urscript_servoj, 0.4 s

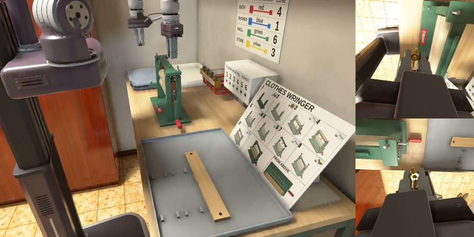R joints -34 28 27 81 0 44 29, 422 53 357, 0 -1 -100, 9 -100 1, 16. L joints 29 17 24 108 0 31 46, 367 358 361, 1 0 -100, 97 -26 1, 16. Torso joints 944. Base. Camera 80 -875 592, 32 82 -47, 93 -37 -3
servoj([-0.5931, 0.4848, 0.4718, 1.4170, -0.0079, 0.7733, 0.5132]) # right
rq_move(211) # right
servoj([0.5061, 0.2973, 0.4157, 1.8789, 0.0036, 0.5404, 0.7969]) # left
rq_move(211) # left
set_torso([0.944])
set_base([0.000, 0.000, 0.0000])

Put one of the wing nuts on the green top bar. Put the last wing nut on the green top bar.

servoj([-0.5877, 0.4772, 0.4751, 1.4254, -0.0060, 0.7683, 0.5067]) # right
rq_move(225) # right
servoj([0.4986, 0.2901, 0.4165, 1.8860, 0.0004, 0.5386, 0.8064]) # left
rq_move(225) # left
set_base([0.032, 0.094, -0.1147])
